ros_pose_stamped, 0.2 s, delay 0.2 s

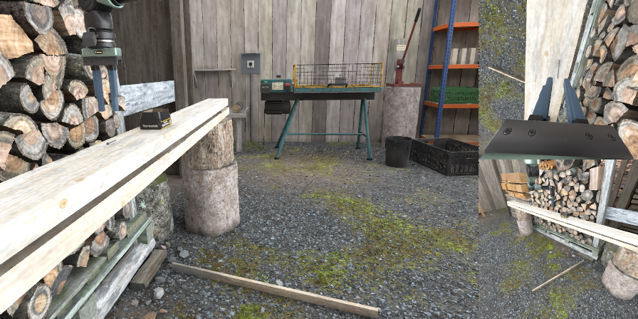R 478 168 839, 0 0 -100, 100 10 0, 22. Camera 61 987 919, 11 -96 -25, -99 -11 -2
pose: {position: {x: 0.4778, y: 0.1676, z: 0.8393}, orientation: {x: 0.672, y: 0.740, z: -0.003, w: 0.000}}
gripper: {position: 0.0223}

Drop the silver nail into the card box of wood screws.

pose: {position: {x: 0.4778, y: 0.1671, z: 0.8226}, orientation: {x: 0.673, y: 0.740, z: -0.003, w: 0.000}}
